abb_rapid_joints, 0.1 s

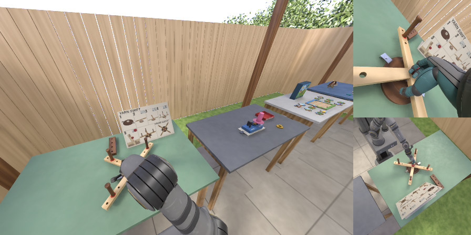R joints -49 28 -25 112 -38 11 66, 501 183 79, 1 -1 -100, 100 -1 1, 39, tips 13 9 105, 18 63 105, 2 58 102. Torso joints 535. Base. Camera 16 119 727, 76 -36 -54, -44 -90 0
MoveAbsJ [-48.9,28.4,-24.6,112.2,-37.8,11.4,66.0], vmax, fine, tool0;
g_MoveTo 39.5;
Set_thumb [12.5,8.6,104.9];
Set_index [18.1,63.2,105.1];
Set_middle [2.1,58.3,102.4];
Set_torso [534.6];
Set_base [0.0,0.0,0.0];

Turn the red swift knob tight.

MoveAbsJ [-41.7,31.5,-18.3,106.3,-35.2,12.9,60.9], vmax, fine, tool0;
g_MoveTo 49.2;
Set_thumb [13.0,8.7,104.3];
Set_index [17.5,68.8,105.5];
Set_middle [4.0,73.1,105.5];
Set_base [0.0,0.2,0.0];
